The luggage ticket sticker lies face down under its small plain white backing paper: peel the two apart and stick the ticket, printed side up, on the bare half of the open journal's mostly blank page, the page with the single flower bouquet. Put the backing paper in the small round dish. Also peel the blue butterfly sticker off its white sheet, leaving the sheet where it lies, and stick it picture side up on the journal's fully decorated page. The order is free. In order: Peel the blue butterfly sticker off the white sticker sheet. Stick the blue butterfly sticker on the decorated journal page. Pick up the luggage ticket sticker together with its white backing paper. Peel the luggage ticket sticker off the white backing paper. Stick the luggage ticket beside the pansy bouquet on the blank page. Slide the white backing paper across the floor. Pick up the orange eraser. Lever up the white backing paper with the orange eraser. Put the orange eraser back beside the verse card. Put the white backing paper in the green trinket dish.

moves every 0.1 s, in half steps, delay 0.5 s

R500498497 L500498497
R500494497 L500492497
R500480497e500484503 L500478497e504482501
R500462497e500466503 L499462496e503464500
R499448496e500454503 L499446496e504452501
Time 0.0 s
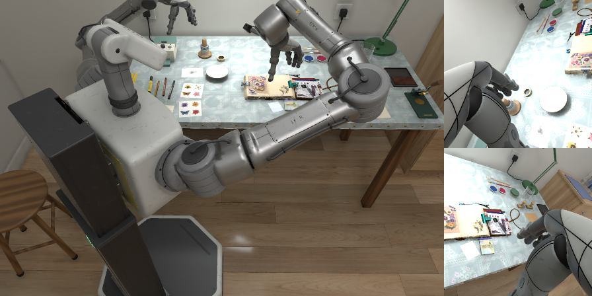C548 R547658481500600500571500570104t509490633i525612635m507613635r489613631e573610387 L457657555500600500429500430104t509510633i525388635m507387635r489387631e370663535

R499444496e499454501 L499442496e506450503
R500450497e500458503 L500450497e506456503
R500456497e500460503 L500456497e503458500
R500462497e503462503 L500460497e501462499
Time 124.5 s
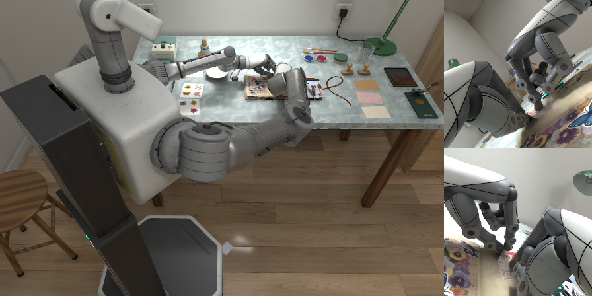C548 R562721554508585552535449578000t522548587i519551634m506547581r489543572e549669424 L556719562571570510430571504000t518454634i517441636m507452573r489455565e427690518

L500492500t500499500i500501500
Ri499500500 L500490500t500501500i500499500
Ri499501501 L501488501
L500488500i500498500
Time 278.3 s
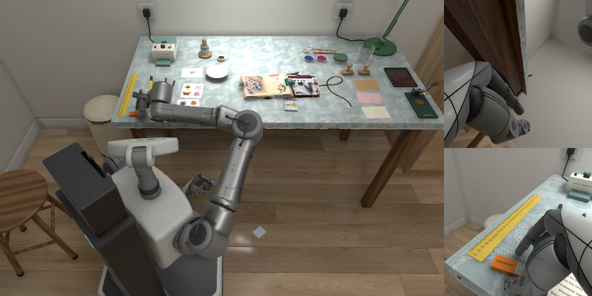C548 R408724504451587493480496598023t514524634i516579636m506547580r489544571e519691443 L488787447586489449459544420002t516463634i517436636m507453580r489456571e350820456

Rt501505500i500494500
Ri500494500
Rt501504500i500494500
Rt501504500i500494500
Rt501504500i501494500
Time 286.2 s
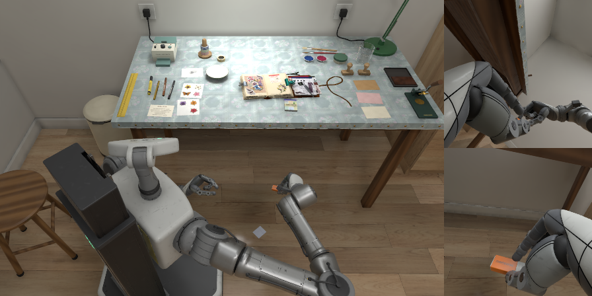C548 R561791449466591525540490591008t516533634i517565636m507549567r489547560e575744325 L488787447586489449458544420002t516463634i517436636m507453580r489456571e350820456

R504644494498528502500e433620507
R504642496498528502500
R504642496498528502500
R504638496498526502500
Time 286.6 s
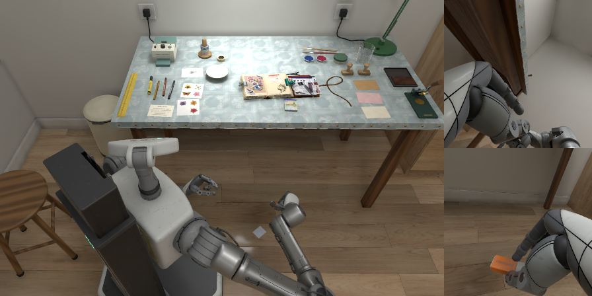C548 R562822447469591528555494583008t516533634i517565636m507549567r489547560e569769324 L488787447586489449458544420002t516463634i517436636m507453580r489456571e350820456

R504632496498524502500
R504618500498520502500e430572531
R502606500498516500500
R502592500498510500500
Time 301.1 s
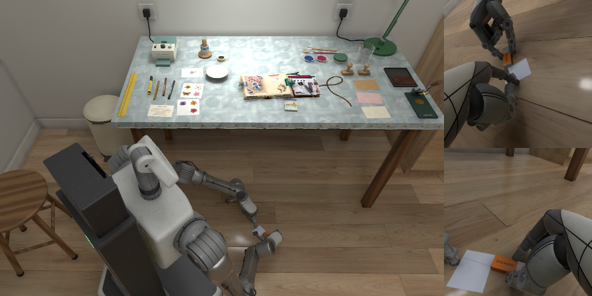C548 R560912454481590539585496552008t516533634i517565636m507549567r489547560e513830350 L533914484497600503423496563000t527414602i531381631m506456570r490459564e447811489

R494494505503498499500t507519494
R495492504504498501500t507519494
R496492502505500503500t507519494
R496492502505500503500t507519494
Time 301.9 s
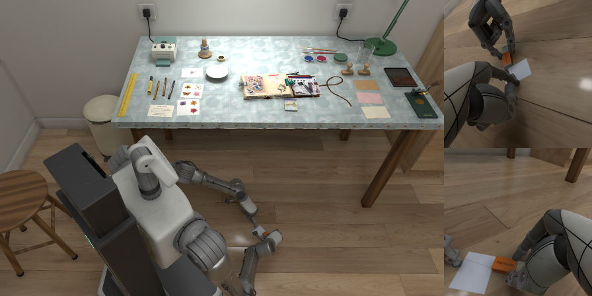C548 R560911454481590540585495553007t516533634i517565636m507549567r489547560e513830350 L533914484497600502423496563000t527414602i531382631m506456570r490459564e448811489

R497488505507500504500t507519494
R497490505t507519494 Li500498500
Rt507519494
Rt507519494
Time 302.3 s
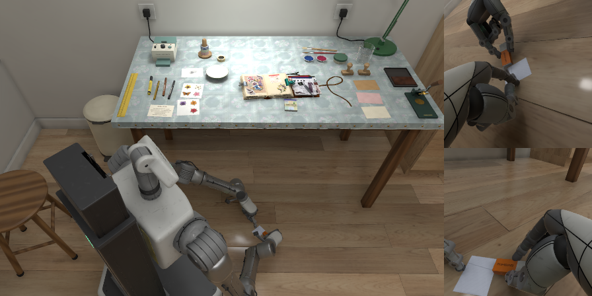C548 R559909454478587544585496552007t516533634i517565636m507549567r489547560e514830348 L533914484497600502423496563000t527414602i531382631m506456570r490459564e447811489

Rt507519494
Rt507519494
R498496503t507519494 Li500497499
R498494503t507519494
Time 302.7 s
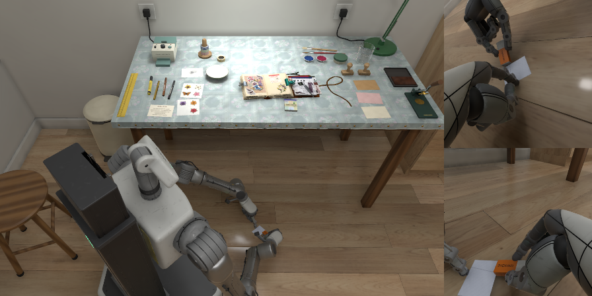C548 R559907455476585547585496552007t516533634i517565636m507549567r489547560e515829347 L532914484496600503423496564000t527414602i531381631m506456570r490459564e447811489

R497490505t507519494
R494488505t507519494
R494486505t507519494
R493486507t507519494e507498497 Li500497498
R492486509t507519494e507498497
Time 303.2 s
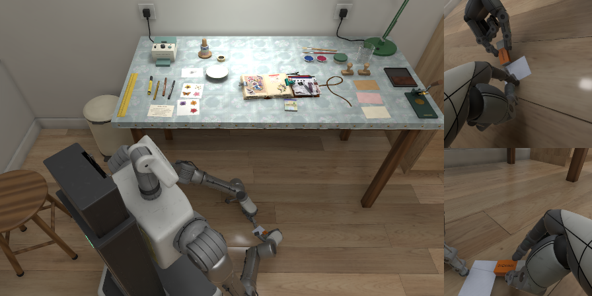C548 R559907455476585547585496552007t516533634i517565636m507549567r489547560e515829347 L532914484497600503423496563000t527414602i531381631m506456570r490459564e447811490

R490484510t507519494e503498499
R494484508t507519494e503498499 Li500498499
R496484507t507519494e503498499
R494486508t507519494e503500499 Li500499500
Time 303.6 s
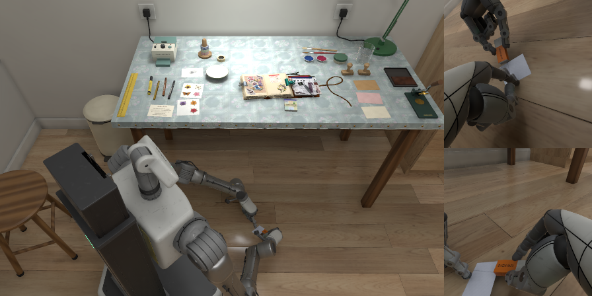C548 R558904455476585547585496552007t516533634i517565636m507549567r489547560e516829346 L532914484496600503423496563000t527414602i531381631m506456570r490459564e447811490

R494486508t507519494e502500501
R493488507t507519494e502500501 Li500499500
R492488509t507519494e501500503
R492490509t507519494e499500504
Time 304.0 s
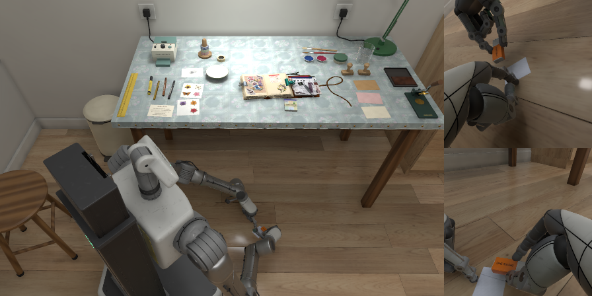C548 R557902457475585547585496552007t516533634i517565636m507549567r489547560e516828345 L532914484496600503423496563000t527414602i531380630m506456570r490459564e448811489

R494492508t507519494e499500504 Li500499500
R496494507t507519494e498500503
R495494504t507519494e499502502
R496496502t507519494e499500502 Li500499500
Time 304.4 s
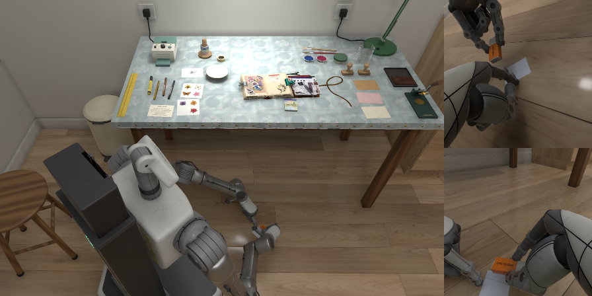C548 R555899459475585547585496552007t516533634i517565636m507549567r489547560e517828345 L532914484496600503423496563000t527414602i531381631m506456570r490459564e447811489

Rt507519494e502500501
R499498502t507519494
Rt507519494 Li500498499
Rt507519494 Li500500499
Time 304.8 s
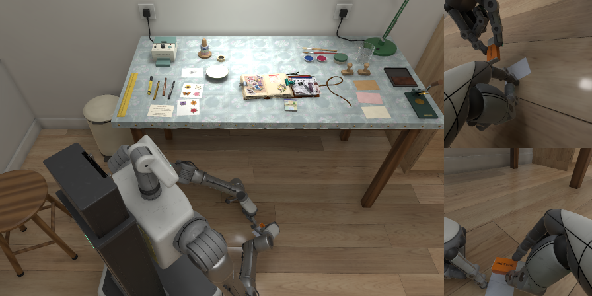C548 R554898460475585547585496552007t516533634i517565636m507549567r489547560e516829346 L532914484496600503423496563000t527414602i531381631m506456570r490459564e448811489

R505500496t507519494
R510506490t507519494
R514510483498500499500t507519494
R517514478497500498500t507519494 Li500501500
R521516476497500498500t507519494 Li500501501
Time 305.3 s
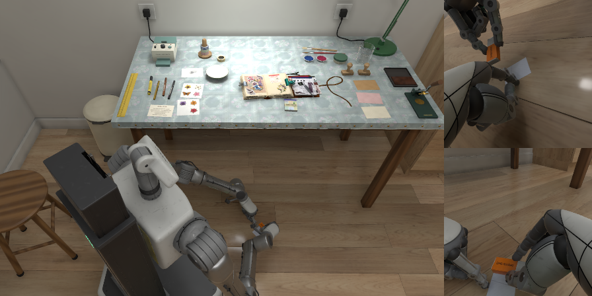C548 R554898461475585547585496552007t516533634i517565636m507549567r489547560e516829346 L532914484496600503423496563000t527414602i531381631m506456570r490459564e447811489

R521516476497500498500t507519494
R520514477t507519494 Li500502501
R519516479496500499500t507519494 Li500501500
R514518483t507519494
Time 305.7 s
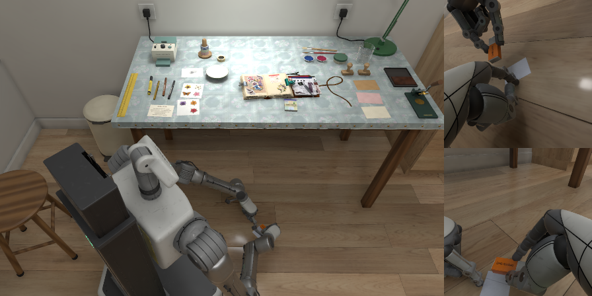C548 R556899458476585546585496552007t516533634i517565636m507549567r489547560e517828345 L533914484496600503423496563000t527414602i531381630m506456570r490459564e448811489

R507520490t507519494 Li500501501
R501524496t507519494 Li499502501
R500524500t507519494
R499520502t507519494 L498504499
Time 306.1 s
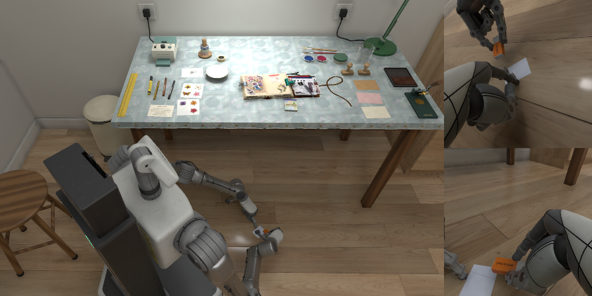C548 R560903453477586545585496552007t516533634i517565636m507549567r489547560e518828344 L533914484496600503423496563000t527414602i531381631m506456570r490459564e448811489

R498514503t507519494 Li500501501
R499510502t507519494
R499508502t507519494 Li500501501
R497506501t507519494
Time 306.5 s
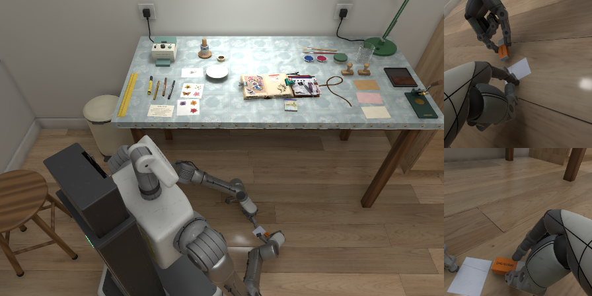C548 R562908451476587544585497552007t516533634i517565636m507549567r489547560e518828345 L533914484496600503423496563000t527414602i531381631m506456570r490459564e448811489

R497506501t507519494
Rt507519494
Rt507519494
R501500498t507519494
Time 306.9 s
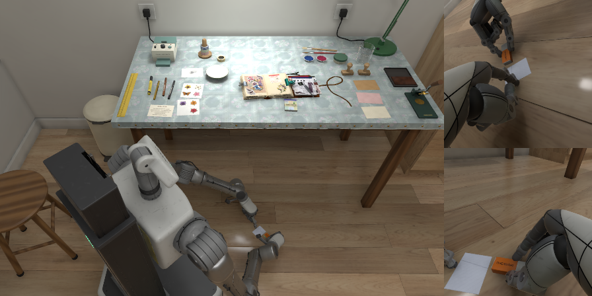C548 R562911452477587544585497552007t516533634i517565636m507549567r489547560e517829348 L533914484497600503423496563000t527414602i531381631m506456570r490459564e448811489

Rt507519494
Rt508519494 Li500501500
Rt508526490i504473488
Rt508528489i505471487
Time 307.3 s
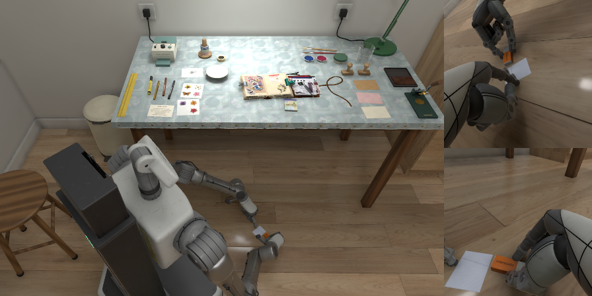C548 R561912452476587544585497552007t516533634i517565636m507549567r489547560e516829349 L533914484497600502423496563000t527414602i531381631m506456570r490459564e448811489

Rt508528489
Rt508528489
Rt508528489
Rt508528489
Rt508528489
R499500502t508528489
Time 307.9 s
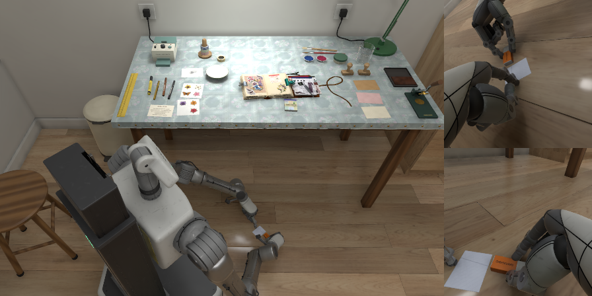C548 R561912452476587544585497552007t516534634i517565636m507549567r489547560e516829349 L533914484497600503423496563000t527414602i531381631m506456570r490459564e448811489

R498500503t508528489
R497500505t508528489
R496500507t508528489
R494500505t508528489
R494500505t508528489
R494500505t508528489
R496500507t508528489
R496500507t508528489
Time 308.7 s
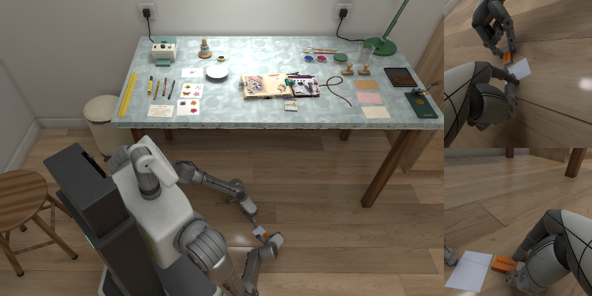C548 R561912452476587544585497552007t516534634i517565636m507548567r489547560e516829349 L533914484497600503423496563000t527414602i531381631m506456570r490459564e448811489

Rt508528489
Rt508528489
Rt508528489
Rt508528489
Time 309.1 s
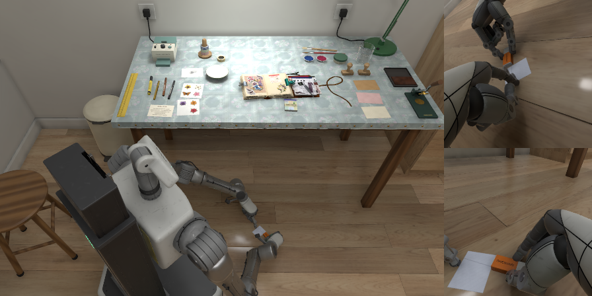C548 R560912453477587543585497552007t516534634i517565636m507548567r489547560e515830349 L533914484497600503423496563000t527414602i531381631m506456570r490459564e448811489

Rt508528489 L498504499
R495498504t507528489
R495496504t507528489
R495492504t507527489
R497490505t507527489
R497488505t507527489
R495486504t507528489
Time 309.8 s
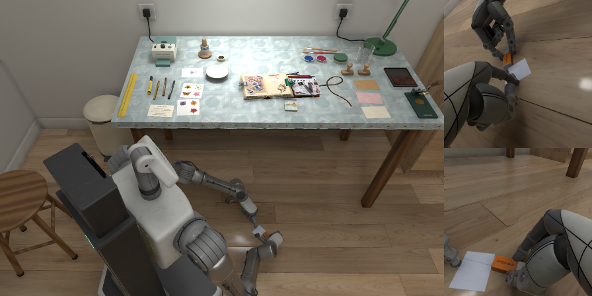C548 R560912453477587543585497552007t516534634i517565636m507548567r489547560e515830350 L533914484497600503423496563000t527414602i531381631m506456570r490459564e448811489

R495484504t507528489
R497484505t507528489
R497484505t507528490e509496494
R494484505500500500500t507528490e508496496
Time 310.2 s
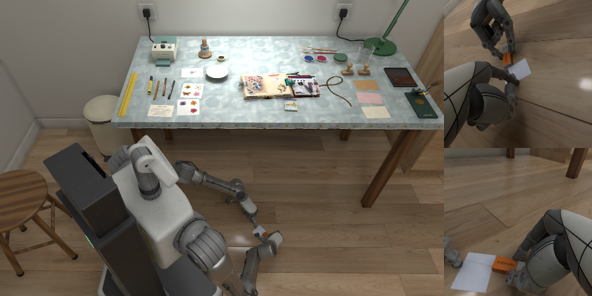C548 R560911454477587543585497552007t516534634i517565636m507548567r489547560e515830349 L533914484497600503423496563000t527414602i531382631m506456570r490459564e448811489

R493484507t507528490e505498496
R493488507t507528489e503498499
R493490507 Li500500501
R493492507
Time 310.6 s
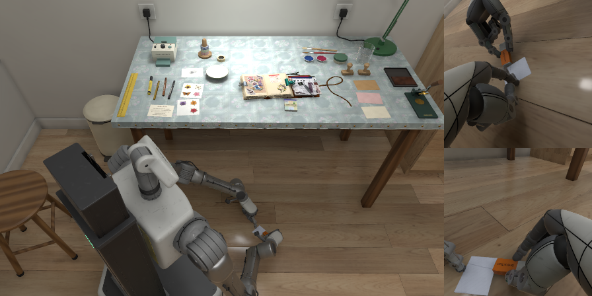C548 R559909454477587543585497552007t516534634i517565636m507548567r489547560e516829348 L533914484497600503423496563000t527414602i531382631m506456570r490459564e448811489

R494494505
R494496505 Li500499500
hold
hold
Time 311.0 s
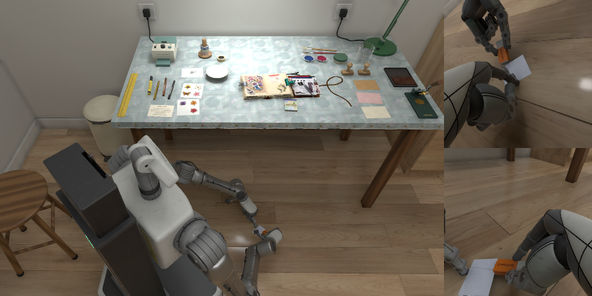C548 R559906455477587543585497552007t516534634i517565636m507548567r489547560e517828346 L533914484497600503423496563000t527414602i531382631m506456570r490459564e448811489

Li500499499
L498504499
Li500500499
Li500499499
